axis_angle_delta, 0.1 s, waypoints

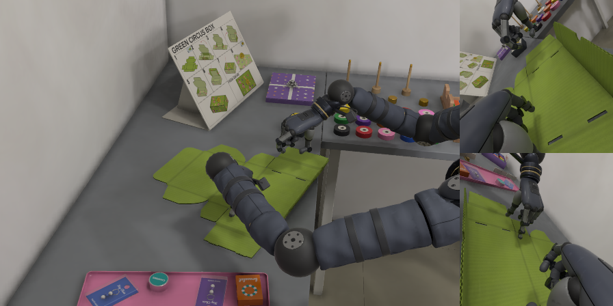R 571 -105 86, 17 18 -97, 59 77 24, 29, tips 16 16 107, 16 78 107, 7 44 74, -10 40 66, -22 39 59. L 622 102 40, 11 -11 -99, -10 99 -12, 63, tips 15 6 124, 15 -100 125, 6 -44 75, -10 -40 67, -22 -39 60. Base. Camera 40 1174 962, 42 -73 -54, -87 -50 1

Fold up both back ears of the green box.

right position: 2.0 -1.2 -1.0; rotation: -0.14 -0.23 0.96 5.5; gripper: 2.9; thumb: 0.0 0.0 0.0; index: 0.0 -0.1 0.1; ring: 0.0 0.0 0.1; little: 0.1 0.0 0.0
left position: 0.9 1.1 -0.3; rotation: -0.90 -0.43 -0.06 0.2; gripper: 4.6; thumb: 0.0 -0.9 0.1; index: 0.0 1.5 -0.8; middle: 0.0 0.0 0.0; ring: 0.0 0.0 -0.1; little: 0.0 0.0 0.0
base: 0.0 0.0 0.0
